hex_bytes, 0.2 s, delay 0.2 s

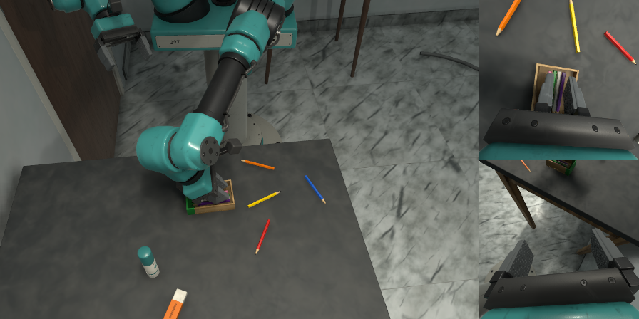R -280 614 796, 44 59 -68, -72 -22 -66, 94. L -51 726 474, 49 87 7, 14 0 -99, 20. Camera 1564, 0 79 61, 100 1 0

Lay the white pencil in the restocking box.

8008008008008008000008BE7FF69B800800800CA3
